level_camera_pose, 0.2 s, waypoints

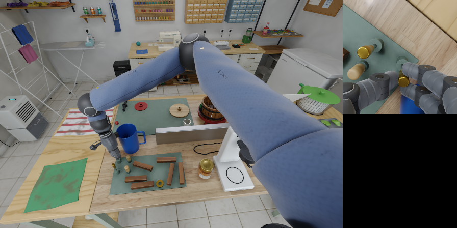R -305 709 428, 0 100 1, -63 -1 77, 2, tips 0 -13 177, 15 12 178, -15 11 178. Base. Head -9 43. Camera 813, 0 69 73, 100 0 0
R424677357500600501437499577002t500500500i500500500m500500500 B500500500 E500500

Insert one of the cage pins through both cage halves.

R424676357500600501437499577000t500504498i500496499m500496499
